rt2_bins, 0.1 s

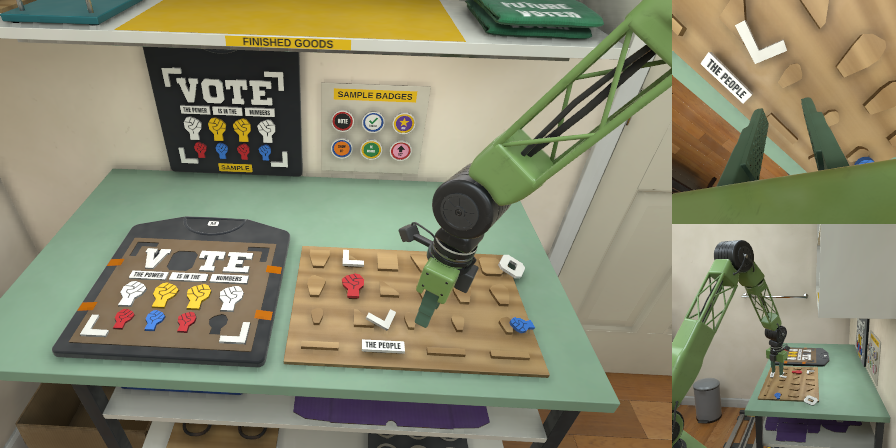R 762 92 60, 11 7 -99, 13 -99 -5, 40. Base. Camera 572 606 648, 48 -63 -61, -79 -62 2

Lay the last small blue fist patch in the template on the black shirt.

0 114 115 128 127 125 143 156 128 128 128
